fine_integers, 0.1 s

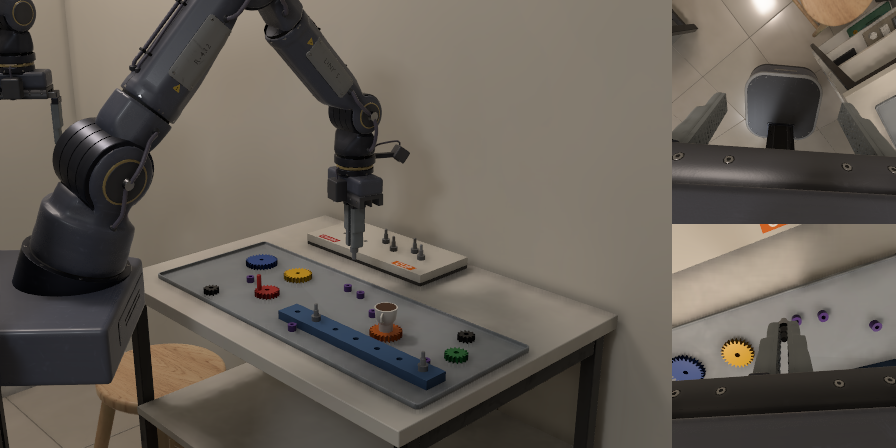R 286 -568 89, -1 1 -100, -89 -47 0, 7. L 445 27 242, 0 0 -100, 0 -100 0, 110. Base. Camera -1173 -499 615, 95 -2 -32, -3 -100 -1
28554,-56781,8919,-26866,16228,140,651,44496,2701,24241,-31402,0,20,11000,0,0,0

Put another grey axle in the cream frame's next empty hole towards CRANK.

34302,-57774,8905,-26963,16126,36,50,44479,2702,24241,-31411,0,14,11000,-6,3,2
